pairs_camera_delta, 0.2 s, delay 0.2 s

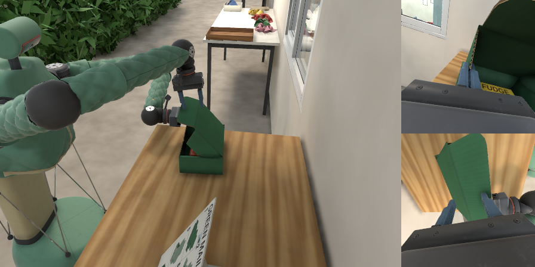R -31 -112 1142, 16 85 51, -98 9 17, 60. L -13 -73 1302, 100 3 -1, -3 49 -87, 2. Base. Camera 753, 0 -85 -53

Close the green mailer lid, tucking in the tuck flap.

R: position x=+8 y=+42 z=+25 rotation rx=-0.5 ry=+5.1 rz=-8.2 grip=+1 | L: position x=+0 y=+0 z=+0 rotation rx=+0.2 ry=+0.1 rz=-0.3 grip=-2
